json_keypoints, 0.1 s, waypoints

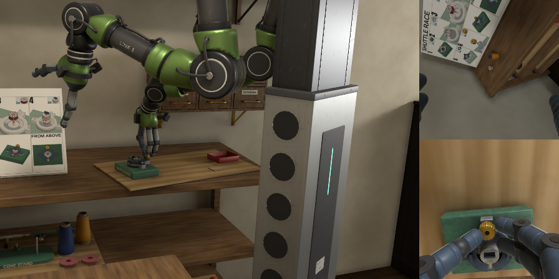R 519 -115 79, -2 0 -100, -96 26 2, 13, tips 0 -16 145, 12 15 146, -12 15 146. L 451 300 310, 77 0 -64, -64 0 -77, 126, tips 0 75 145, 12 -74 147, -12 -74 147. Base. Camera -605 1053 512, 58 -78 -23, -80 -60 5
{"right": {"points": [521.1, -114.7, 198.8, 534.8, -119.6, 78.5, 502.6, -110.7, 79.2], "thumb": [0.0, -15.7, 145.4], "index": [11.5, 14.6, 146.5], "middle": [-11.5, 14.9, 146.3]}, "left": {"points": [358.8, 300.5, 387.1, 403.7, 300.2, 253.9, 497.7, 300.3, 365.8], "thumb": [0.0, 75.2, 145.4], "index": [11.5, -74.0, 146.6], "middle": [-11.5, -74.0, 146.6]}, "base": [0.0, 0.0, 0.000]}

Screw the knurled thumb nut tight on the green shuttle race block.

{"right": {"points": [521.5, -115.5, 197.9, 537.9, -115.9, 77.9, 503.7, -114.6, 78.0], "thumb": [0.0, -15.7, 145.1], "index": [11.5, 15.4, 146.5], "middle": [-11.5, 14.3, 146.8]}, "left": {"points": [358.6, 300.7, 387.1, 403.6, 300.5, 254.0, 497.5, 300.6, 365.8], "index": [11.5, -74.1, 146.5], "middle": [-11.5, -74.1, 146.5]}, "base": [0.0, 0.2, 0.000]}
